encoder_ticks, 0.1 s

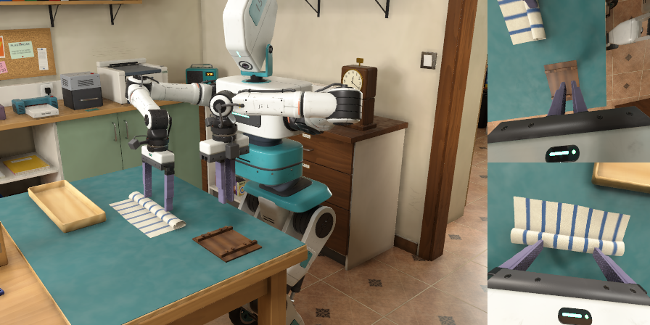R joints 101 18 -102 95 -84 80 -101, 460 -36 831, 7 -1 -100, -6 -100 0, 128. L joints 121 55 -110 112 108 -89 -39, 410 251 916, 0 0 -100, -100 6 0, 14. Torso joints 256. Base. Camera 1140 1180 1414, -62 -72 -32, -76 65 -1
3197,2249,889,3127,1088,2959,901,128,3426,2668,794,3325,3281,1036,1606,14,256,0,0,2048

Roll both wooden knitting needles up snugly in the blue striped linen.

3183,2247,882,3117,1078,2949,892,128,3426,2668,793,3325,3281,1036,1606,14,256,0,0,2048
